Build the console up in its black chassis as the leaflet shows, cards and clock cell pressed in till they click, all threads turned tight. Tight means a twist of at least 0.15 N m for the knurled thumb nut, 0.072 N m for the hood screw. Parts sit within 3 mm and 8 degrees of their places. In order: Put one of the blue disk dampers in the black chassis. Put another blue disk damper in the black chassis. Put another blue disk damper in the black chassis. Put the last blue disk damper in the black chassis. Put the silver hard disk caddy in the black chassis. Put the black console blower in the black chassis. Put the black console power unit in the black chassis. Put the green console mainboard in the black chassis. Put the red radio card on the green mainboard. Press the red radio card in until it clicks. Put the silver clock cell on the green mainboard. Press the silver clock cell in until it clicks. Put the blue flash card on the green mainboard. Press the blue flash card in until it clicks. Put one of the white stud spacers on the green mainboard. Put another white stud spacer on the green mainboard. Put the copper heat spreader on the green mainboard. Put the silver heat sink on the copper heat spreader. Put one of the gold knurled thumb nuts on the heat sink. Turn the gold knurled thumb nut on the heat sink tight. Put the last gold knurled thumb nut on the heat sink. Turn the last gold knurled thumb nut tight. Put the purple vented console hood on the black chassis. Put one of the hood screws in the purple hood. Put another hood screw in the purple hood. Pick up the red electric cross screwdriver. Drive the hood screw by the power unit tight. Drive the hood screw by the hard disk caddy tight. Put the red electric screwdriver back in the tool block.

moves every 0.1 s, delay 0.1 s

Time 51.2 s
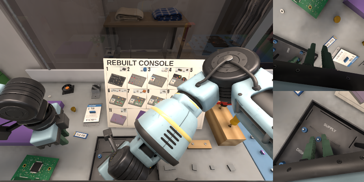C547 R476628282464587534569501572017e553546303 L438606291498600500473499596017e367544266 E500547

R501467500e503471499
R503454502499500499500e510462498
R515452507497500496500e524458497
R528459512494500494500e537459494
R541474518491500491500
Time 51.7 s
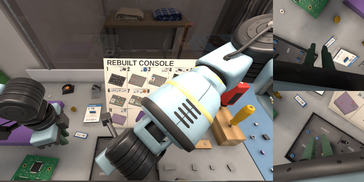C547 R480608284467589531569500572017e558530303 L439606291498600500473499596017e367544266 E500548

R550488522489500488500
R554498524488500488500
R555500524488500488500
R555502523488500487500e539498489
R552501522488500488500e531499489
